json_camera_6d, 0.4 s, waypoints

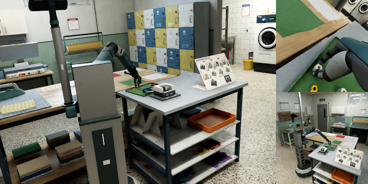R -8 -59 2244, -5 92 40, 64 -27 72, 5, tips 15 32 125, 16 60 127, 6 43 74. Base. Camera 624, -8 -95 -29
{"arm": {"position": [-0.008, -0.059, 2.244], "rotation": [-0.765, -0.291, 0.575, 0.642, -0.272, 0.716], "gripper": 0.005, "thumb": [0.015, 0.032, 0.125], "index": [0.016, 0.060, 0.127], "middle": [0.006, 0.043, 0.074]}, "base": [0.000, 0.000, 0.000]}

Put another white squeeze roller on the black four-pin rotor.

{"arm": {"position": [-0.006, -0.072, 2.238], "rotation": [-0.759, -0.293, 0.581, 0.649, -0.270, 0.711], "gripper": 0.000, "thumb": [0.016, 0.044, 0.122], "index": [0.018, 0.049, 0.123], "middle": [0.006, 0.044, 0.070]}, "base": [0.000, 0.000, 0.000]}
